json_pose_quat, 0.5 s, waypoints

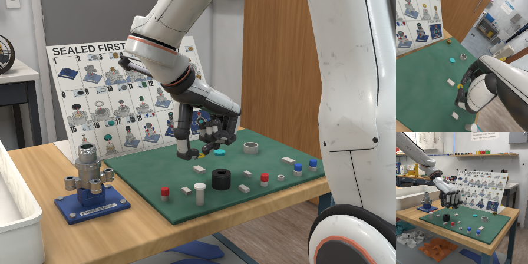R 575 -182 59, 1 -1 -100, 9 -100 1, 3, tips 25 48 155, 26 83 156, 9 62 95, -14 59 85, -30 58 77. Base. Camera -97 340 406, 75 -57 -32, -61 -79 0
{"arm": {"position": [0.575, -0.182, 0.059], "rotation": [0.003, 0.999, 0.047, 0.007], "gripper": 0.003, "thumb": [0.025, 0.048, 0.155], "index": [0.026, 0.083, 0.156], "middle": [0.009, 0.062, 0.095], "ring": [-0.014, 0.059, 0.085], "little": [-0.030, 0.058, 0.077]}, "base": [0.000, 0.000, 0.000]}

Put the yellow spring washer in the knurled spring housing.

{"arm": {"position": [0.593, -0.077, 0.101], "rotation": [-0.001, 0.989, 0.146, 0.004], "gripper": 0.000, "thumb": [0.025, 0.051, 0.154], "index": [0.026, 0.080, 0.155], "middle": [0.009, 0.062, 0.093], "ring": [-0.014, 0.060, 0.083], "little": [-0.030, 0.058, 0.076]}}
